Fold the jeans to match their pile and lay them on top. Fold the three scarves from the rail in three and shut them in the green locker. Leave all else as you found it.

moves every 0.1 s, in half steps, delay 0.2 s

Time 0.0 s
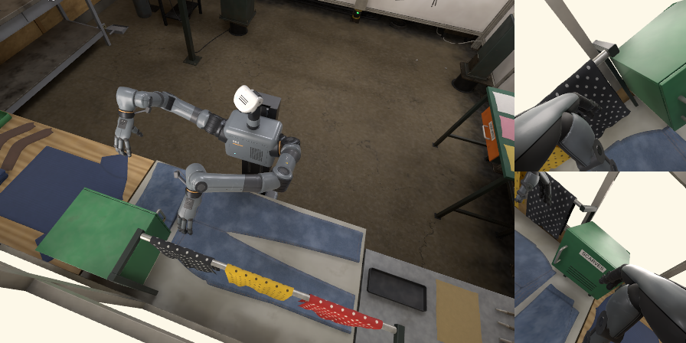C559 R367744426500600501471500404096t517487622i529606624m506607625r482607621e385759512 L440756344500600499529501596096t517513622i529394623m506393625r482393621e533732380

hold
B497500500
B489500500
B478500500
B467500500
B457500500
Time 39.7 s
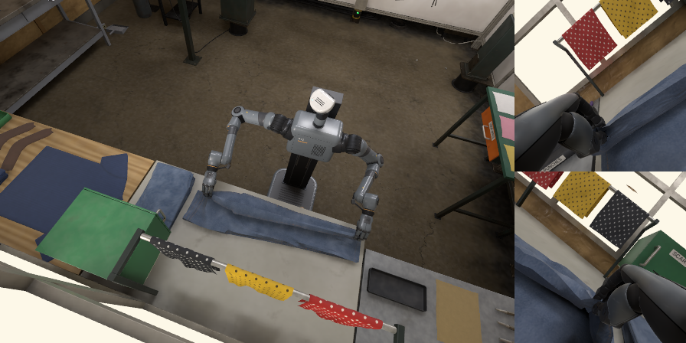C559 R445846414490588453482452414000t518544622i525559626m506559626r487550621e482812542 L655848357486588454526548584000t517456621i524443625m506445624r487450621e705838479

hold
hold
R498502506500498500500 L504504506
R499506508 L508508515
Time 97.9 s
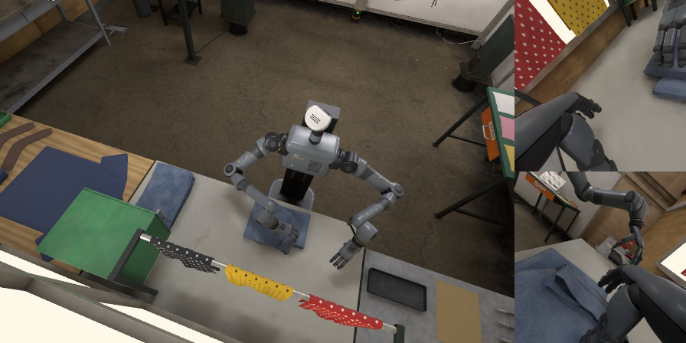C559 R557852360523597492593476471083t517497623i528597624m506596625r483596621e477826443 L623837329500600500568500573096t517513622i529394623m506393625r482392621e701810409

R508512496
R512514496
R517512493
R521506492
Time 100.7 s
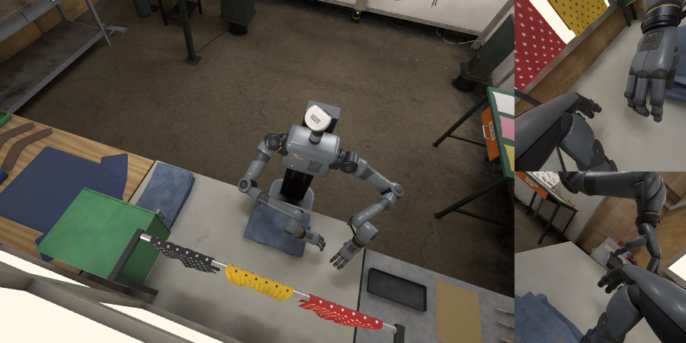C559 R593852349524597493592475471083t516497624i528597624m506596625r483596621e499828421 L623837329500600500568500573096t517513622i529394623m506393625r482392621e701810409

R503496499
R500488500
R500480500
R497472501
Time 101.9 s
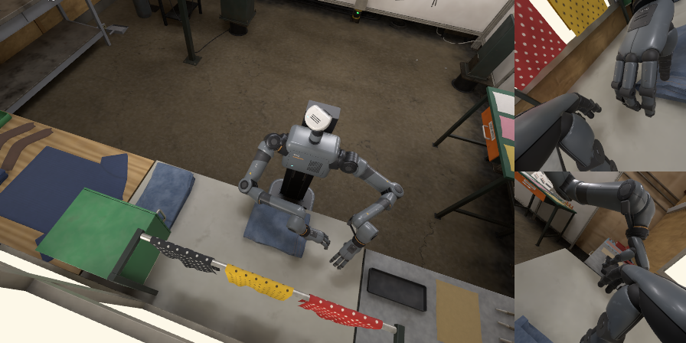C559 R595841348524597492592475471083t516497624i528597624m506596625r483596621e500823417 L623837329500600500568500573096t517513622i529394623m506393625r482392621e701810409

hold
R485498508501500498500 Lt500495502i499509502m500505500r501506500
R466494514499500496500 L500500500500502500500t500489502i499515501m500511500r501512500
R446488522498500493500 L497498503t500489502i499514501m500511500r501511500
R432486528498500493500 L492498506498502499500t500489501i499510500m500511500r501511500
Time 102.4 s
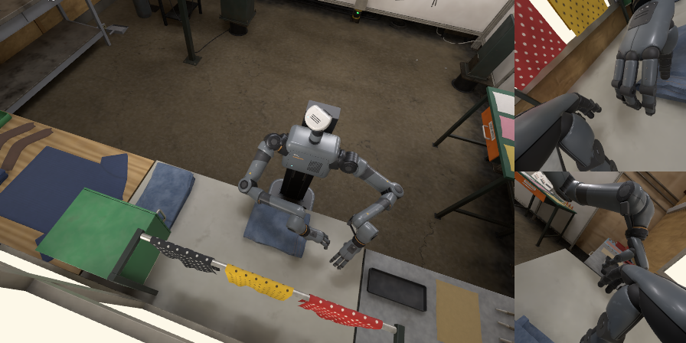C559 R594840349524597493592475471083t516497624i528597624m506596625r483596621e499823418 L624837329500600500568500573096t517513622i529396624m506394625r482394621e701810409

R427488531498498493500 L491498508t500489500i500504500m500511500r501511500
R427490531499498491500 L491500510500502500500i500504500m500505500r500504500
R427492531499500491500 L489500509t500497500m500505500r500504500
R425494530499500491500 L486500510500504500500t500501500i500499500m500501500r500502500
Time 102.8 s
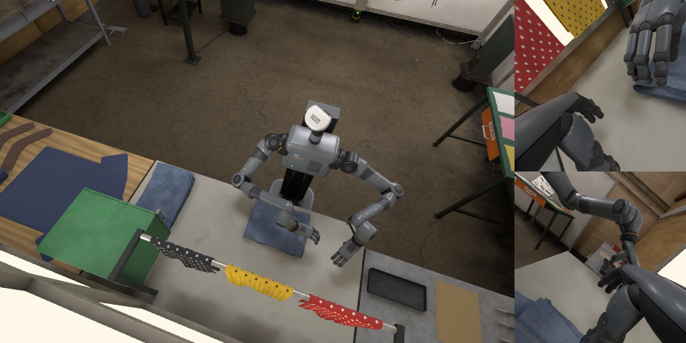C559 R580838354529595491591469472083t516497624i528597624m506596625r483596621e488825427 L622837330500600500569500572072t517498624i527411625m506408625r483409621e701811409

R425496530499500491500 L483498513t500494500i500503500m500503500
R427496531499500491500 L482498515500502500500t500499500i500501500
R427498531498500493500 L482500515500502500500t500496500i500502500
R427500531499500491500 L480500517t500488499i499508499m500505499
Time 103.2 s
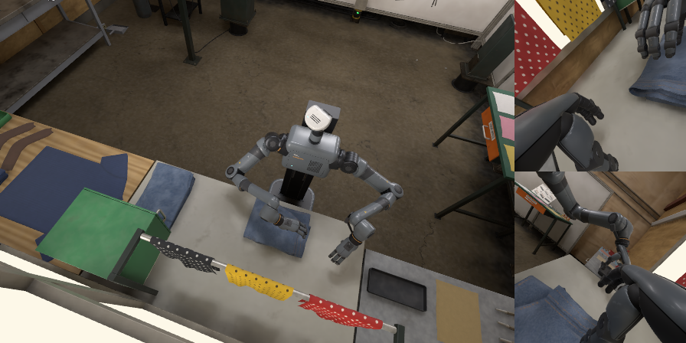C559 R564836361536593489588462473083t516497624i528597624m506596625r483596621e479827441 L619837332500600500571500571065t517494624i527412625m506412625r484413621e700811409

R426502533497500489500 L475500517500502500500t500501500i500499500m500500499
R422502533496498486500 L470500520499504502500i500498500m500499500
R419506534497498484500 L462502527t500507500
R417508536496500482500 L453504533500502500500
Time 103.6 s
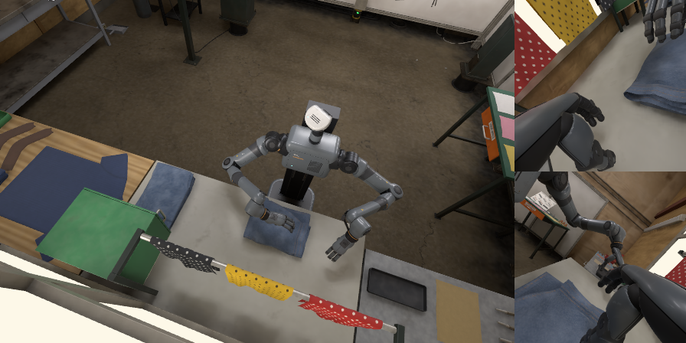C559 R551836367542590487586457473083t516497624i528597624m506596625r483596621e473828456 L615837335500600500571500570053t517487624i527418625m506416624r484413621e700811408

R414512537496500482500 L443504538500504500500
R416514538496500482500e503510560 L436506542
R419516534496500480500 L431508543500502500500
R426516533496500480500 L431508545500502500500
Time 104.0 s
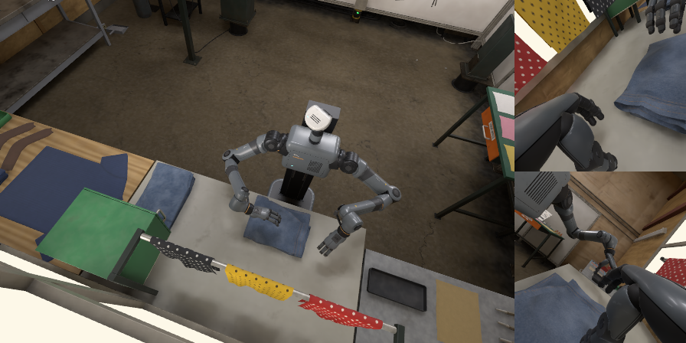C559 R531837376554583483579444476083t516497624i528597624m506596625r483596621e472831471 L605838343500600499573501568062t517493624i527414625m506414625r484413621e697814405

R436518527496500482500 L431510545500504500500
R446518524496500482500 L433512543
R458520520497498484500 L438516541500504500500
R466522514496498486500 L439518539500504500500
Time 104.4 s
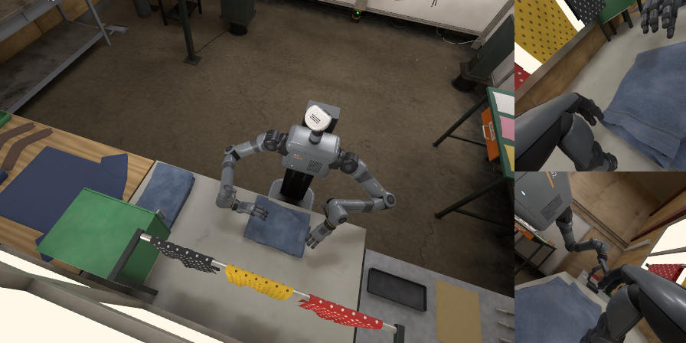C559 R515840383565573480570432478083t516497624i528597624m506596625r483596621e475835481 L589840352500600499575501567062t517493624i527414625m506414625r484413621e689818398

R471524511496500486500 L439524539500504500500
R475528511497500489500 L441528538500506500500
R480526508497500491500 L447528533
R487522506497500491500e504506499 L455526527500504500500
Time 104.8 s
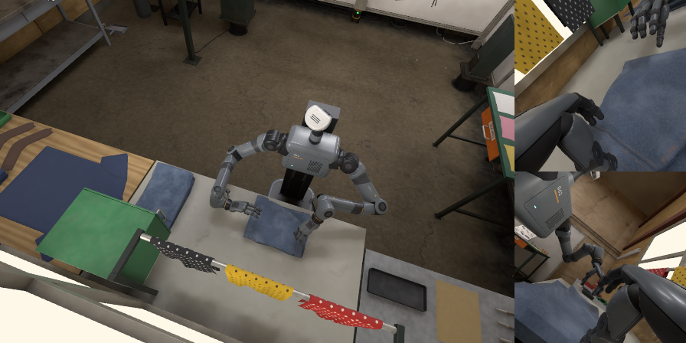C559 R507844387573564478561423481083t516497624i528597624m506596625r483596621e478838483 L575844361500600499576500565062t517493624i527414625m506414625r484413621e679824392

R492518504498500493500 L467520523
R495514503499500496500 L478514516
R500506500 L489508509
hold
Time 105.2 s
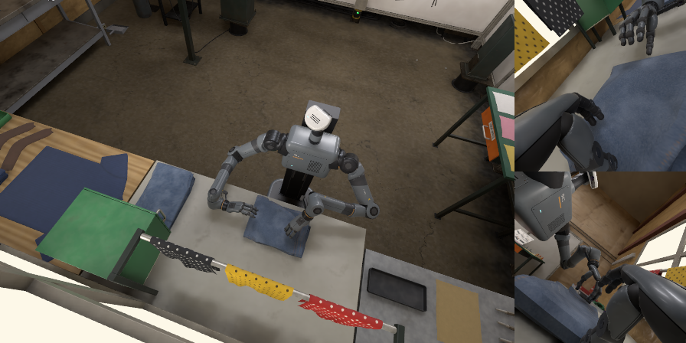C559 R504849388578558476556419483083t516497624i528597624m506596625r483596621e480840483 L565850367501600499578500562062t517493624i527414625m506414625r484413621e671829389

L500500500
hold
L500502500
L500512500
L500524500
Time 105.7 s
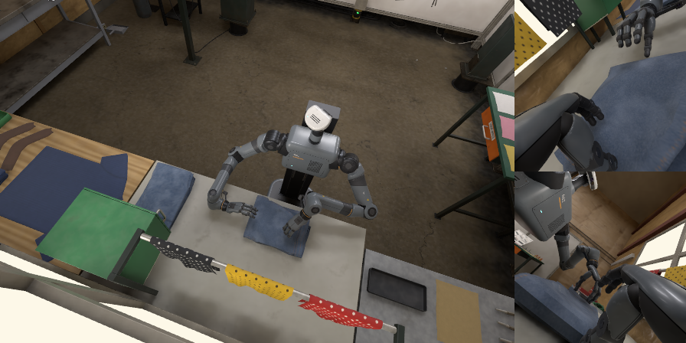C559 R504850388578558476555418483083t516497624i528597624m506596625r483596621e480841483 L564851368500600499578500562062t517493624i527414625m506414625r484413621e669830389

L500530500
L500528500
L500518500
L500508500
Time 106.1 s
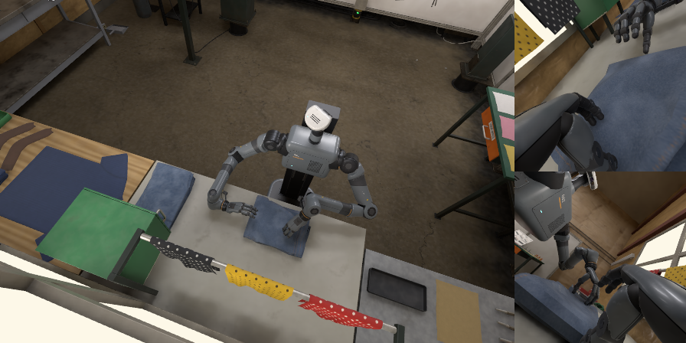C559 R504849388578558476555418483083t516497624i528597624m506596625r483596621e480841483 L564855368500600499578500562062t517493624i527414625m506414625r484413621e670832390

L500506500
hold
hold
L502502501
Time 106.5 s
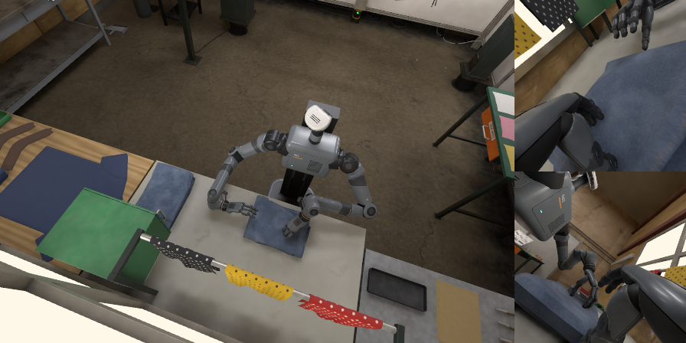C559 R504849388578558476555418483083t516497624i528597624m506596625r483596621e480841483 L564858368500600499578500562062t517493624i527414625m506414625r484413621e670833391

L502504501
L500504500
hold
hold
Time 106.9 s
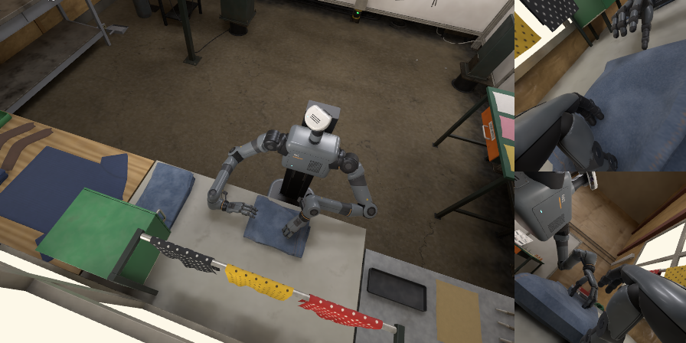C559 R504849388578558476555418483083t516497624i528597624m506596625r483596621e480841483 L564858368500600499578500562063t517493624i527414625m506414625r484413621e671833392

L500504500i500501500
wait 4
R500502500 L500504500
R500504500
R500506500
R500506500
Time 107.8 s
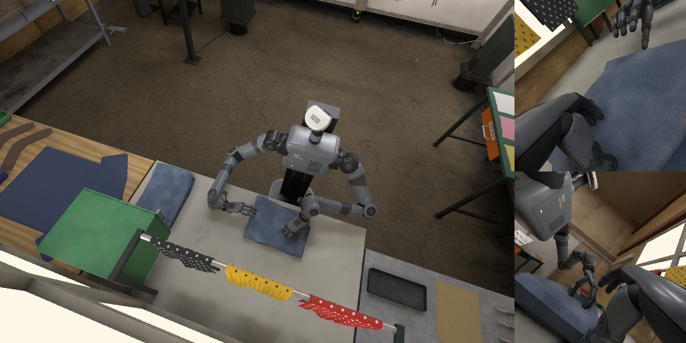C559 R504850388578558476555418483083t516497624i528597624m506596625r483596621e480841483 L563859368500600499578501562063t517493624i527414625m506414625r484413621e670833392

R502506501 L502504501
R503506499
R501506498
R501506498
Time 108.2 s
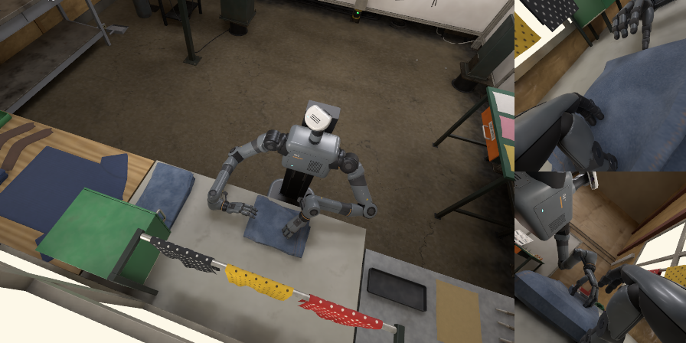C559 R504851388578558476555418483083t516497624i528597624m506596625r483596621e480841483 L564859368500600499578501562063t517493624i527414625m506414625r484413621e670833392

R502506501
R502506501 L500504500t500499499m500499500
R500506500
R501506498
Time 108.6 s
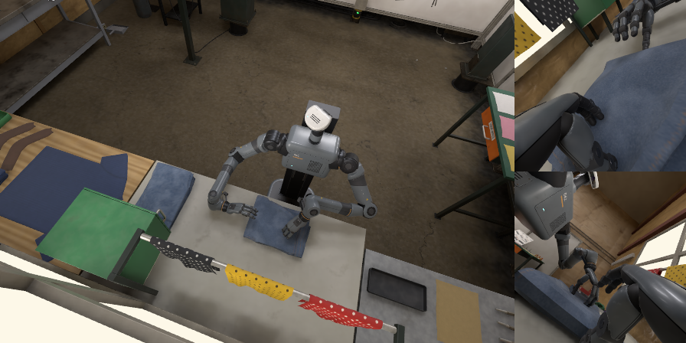C559 R504852388578558476555418483083t516497624i528597624m506596625r483596621e481842483 L564859368500600499578501562063t517493624i527414625m506414625r484413621e671833392

R501506498
R500506500
R502506501 Lt500500501
R500500500
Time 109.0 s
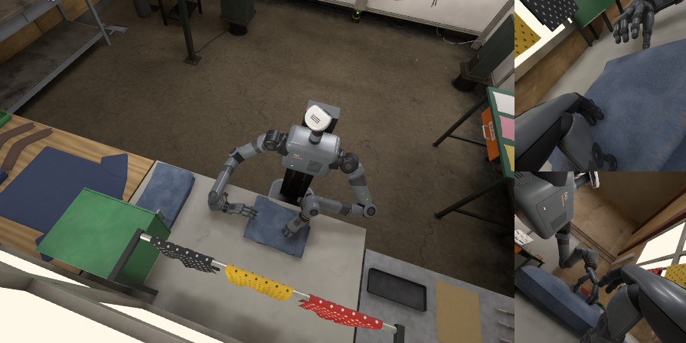C559 R504854388578558476555418483083t516497624i528597624m506596625r483596621e481842482 L564859368500600499578501562063t517493623i527414625m506413624r484413621e670833392

hold
Rt501498499
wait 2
Rt500499500
hold
Lt501499500m500500501
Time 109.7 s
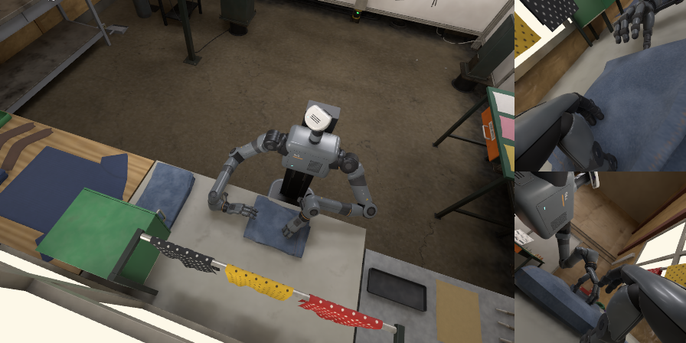C559 R504854388578558476555418483083t517497623i528597624m506596625r483596621e481842482 L564859368500600499578501562062t517493624i527414625m506414625r484413621e670833392

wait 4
Li500501499
Lm500500499
hold
Li500501500
Rt499498500
Li500501501
R503500499
R505500497
R509500497 Lt500500501m500500501
R514502496
R516502495501500498500
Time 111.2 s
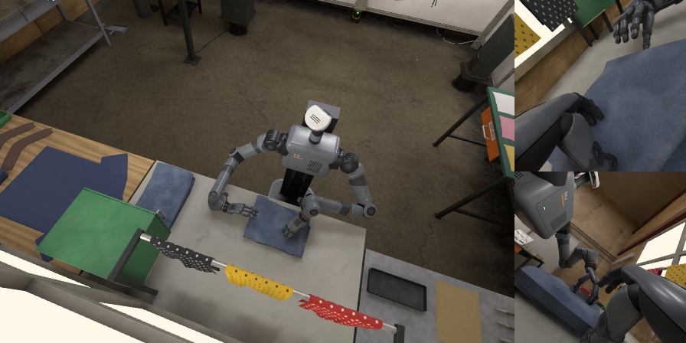C559 R505853388578558476555418483084t517497624i528597624m506596625r483596621e481842482 L564859368500600499578501562062t517493624i527414625m506414624r484413621e670833392

R517500493 Lt500502499
R517500493 Lt500498499i500503500m500501499r501506500
R518500496 Lt500491499i500506500m500503499
R518500496t501499500 Lt501486499i499509499m500505499r501507500
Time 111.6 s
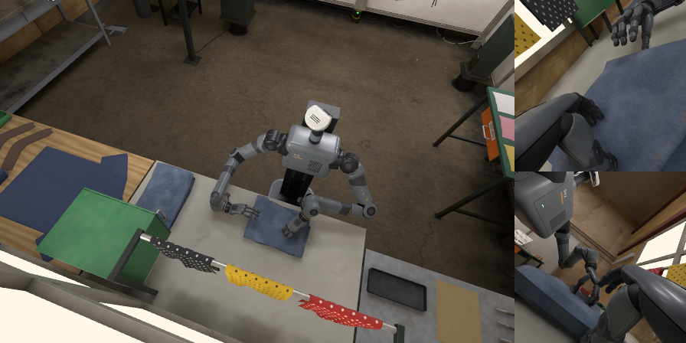C559 R508853387578557476555418483084t516497624i528597624m506596625r483596621e482843482 L564859368500600499578501562062t517493624i527414625m506414625r484413621e670833392

R517500493 Lt501490500i499508500m500505500r500505500
R517500493t501500500 Lt500495500m500506500r501506500
R519500494 Lt500499500i500504500m500506500r501507500
R518500496 L503506499r501506500
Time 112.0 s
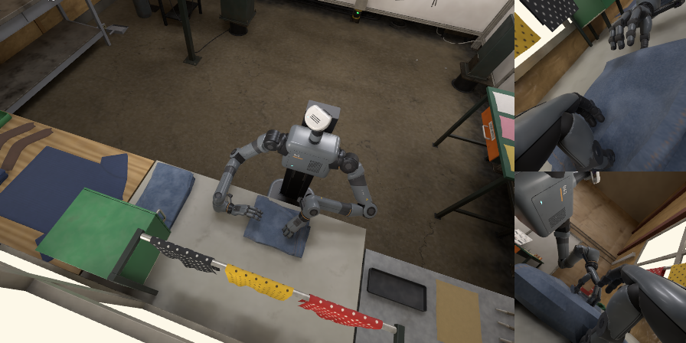C559 R512853386578557476555418483084t517496624i528597624m506596625r483596621e483844482 L563859368500600499578501562048t517484623i526421624m506417624r484420621e670833392

R518500496 L502504501t500501500r500505500
R519500494t500501500 L502504501
R519500494 Lm500502500r500503500
R517500493t500502500
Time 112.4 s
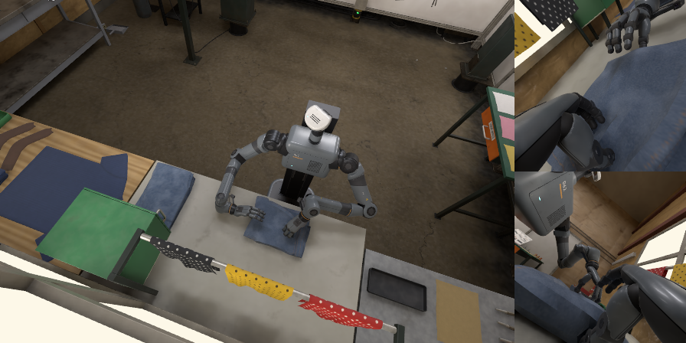C559 R516853385579557476555418483085t517496624i528597624m506596625r483596621e484845482 L563859368500600499578501562045t517484623i526423624m506422624r485427621e671833392

R515500494
R514500496
R511500497
R507500498t500502500
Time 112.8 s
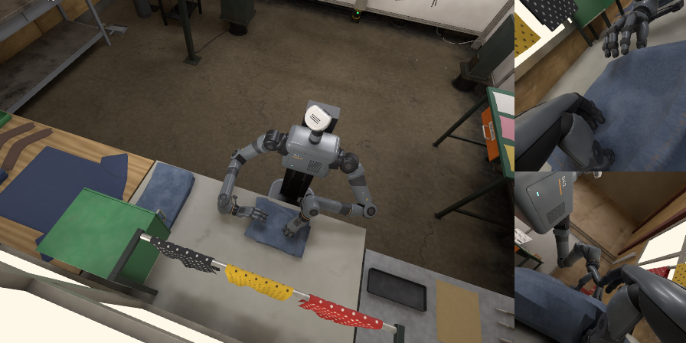C559 R519853384578557476555418483084t517496623i528597624m506596625r483596621e485845481 L563859368500600499578501562045t517485623i526423624m506423624r485429621e671833392

R504500499 L502506501
hold
L502504501
hold
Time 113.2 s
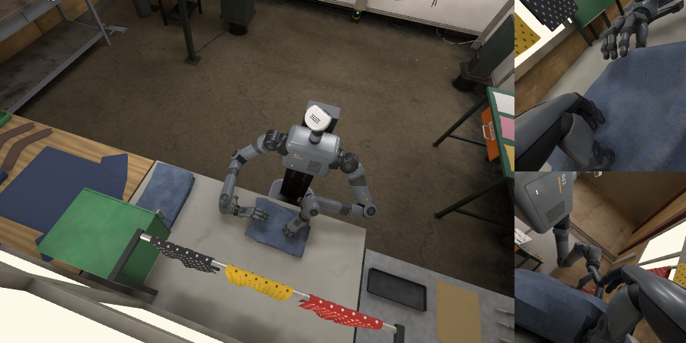C559 R520853383578557476555418483084t517497623i528597624m506596625r483596621e485846481 L563859368500600499578501562045t517485623i526423624m506423624r485429621e671833392

Rt500501501
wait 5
R503496499
R503490499498502499500
R501484498e492494504
R500482500
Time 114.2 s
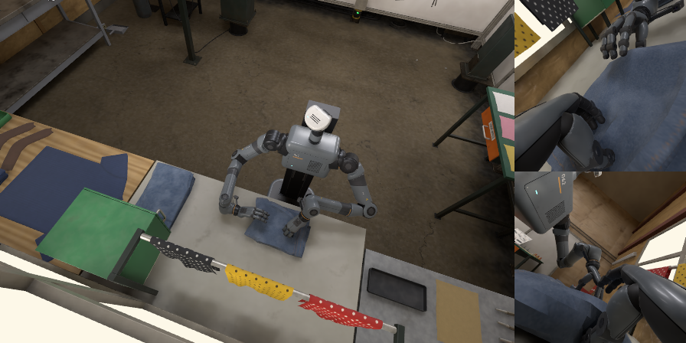C559 R521853383578557476555418483083t517497624i528597624m506596625r483596621e485846481 L563859368500600499578501562045t517485623i526423624m506423624r485429621e671833392

R502478501
R502478501t500502500
R503480499
R503484499
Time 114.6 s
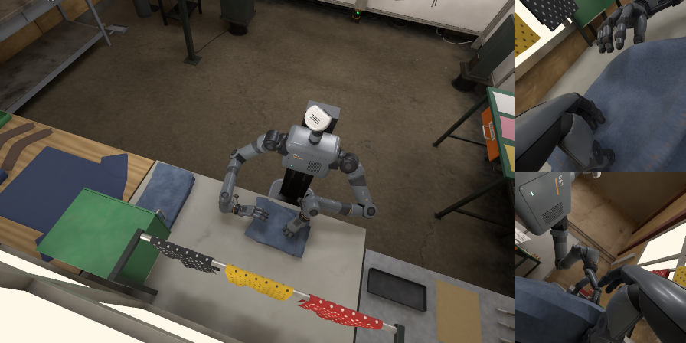C559 R521848383578557475554418483084t517497624i528597624m506596625r483596621e484844482 L563859368500600499578501562045t517485623i526423624m506423624r485429621e671833392

R503488499
R501492498
R501494498
hold
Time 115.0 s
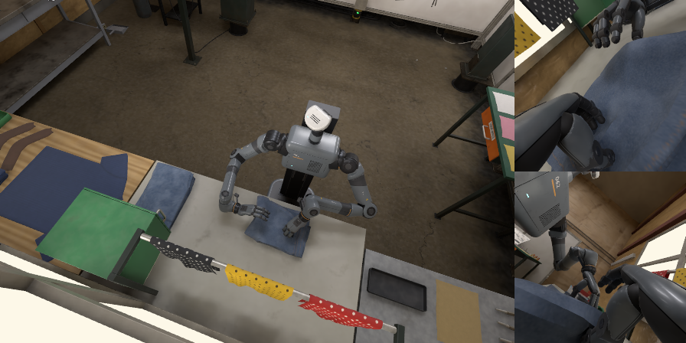C559 R521845383578557475554418483083t517497624i528597624m506596625r483596621e483844482 L563859368500600499578501562045t517485623i526423624m506423624r485429621e671833392

hold
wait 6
R491512503t500499500i500501500m500502500r500502500 L503492499
R480524508t500493499i501507500m500508500r499508500 L504478499
R469528511t500489498i501509499m500510500 L507464498
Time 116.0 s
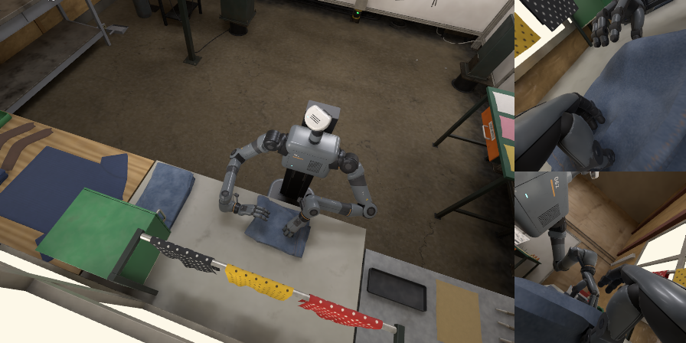C559 R521845383578557475554418483083t517497624i528597624m506596625r483596621e483844482 L563859368500600499578501562045t517485623i526423624m506423624r485429621e670833392

R460526514t500490497m500508500r499507500 L512452496
R455514515t500494498r500504500 L525452489t500501500i500496500m500496500r499491500
R455502515501498503500t501500500 L535456482t500507500i501490500m500491500r499487500
R467494510503498505500t500502501e483482501 L544462476t500508500m500490500r499487500
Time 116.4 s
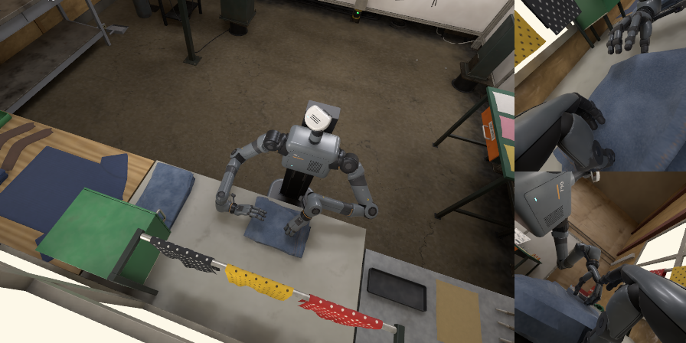C559 R515850385579557475554418483096t517487622i529605624m506606625r482604621e483844483 L565852368500600499578500562044t517485623i526425624m506424624r485429621e671831390

R482490504502500507500 L548466476i501493500r499491499
R495484503504500514500 L551470475
R502478501504500518500 L551474475502500501500r500498500
R503474499506500519500 L551476473
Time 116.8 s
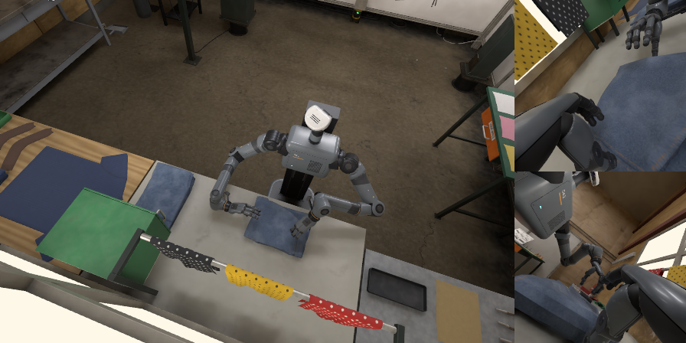C559 R507850387577559476557420483096t517487622i529605624m506607625r482607621e481841483 L574843363500600499578500562060t517491623i527415624m506415624r484416621e678825391

R503474499506500519500 L553478473500500500500
R504480501506500519500 L553480473
R506486500506500519500 L551482473
R511492497507500523500 L549482474
